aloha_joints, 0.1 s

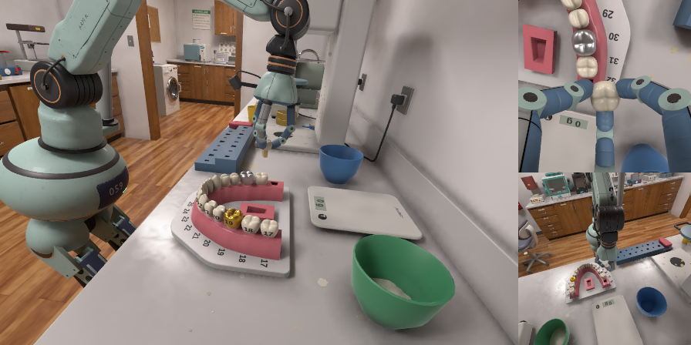R joints 8 27 77 -5 72 -79, 521 -102 137, -11 -9 -99, 30 95 -12, 23, tips 0 -20 146, 17 10 146, -16 9 145. Torso joints 244. Base. Camera 557 -659 326, -8 90 -43, 99 12 7
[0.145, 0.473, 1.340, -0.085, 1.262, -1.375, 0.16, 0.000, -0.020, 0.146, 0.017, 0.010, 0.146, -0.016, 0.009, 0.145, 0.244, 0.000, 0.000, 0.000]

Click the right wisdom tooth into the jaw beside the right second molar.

[0.172, 0.573, 1.195, -0.084, 1.322, -1.237, 0.06, 0.000, 0.004, 0.133, -0.011, -0.008, 0.125, 0.010, -0.007, 0.127, 0.244, 0.000, 0.000, 0.000]
